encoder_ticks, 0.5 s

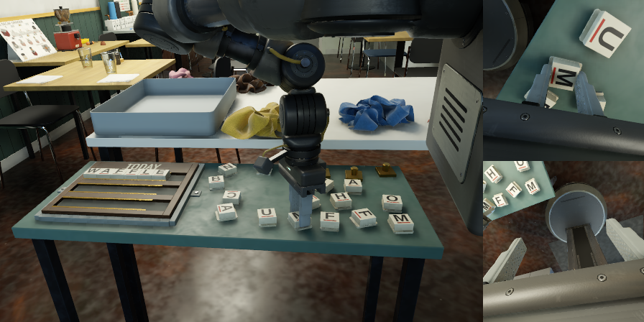R joints 122 -6 -85 118 -75 28 -141, 315 42 330, 0 0 -100, 0 -100 0, 110. L joints 82 54 -117 130 -66 -24 103, 338 335 22, 0 0 -100, 86 52 0, 33. Torso joints 692. Base. Camera -294 274 437, 87 24 -42, 25 -97 -5
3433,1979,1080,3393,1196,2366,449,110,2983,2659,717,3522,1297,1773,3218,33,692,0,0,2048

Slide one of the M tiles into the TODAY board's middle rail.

3433,1978,1080,3391,1196,2367,449,110,3064,2736,739,3567,1241,1840,3176,23,692,0,0,2048
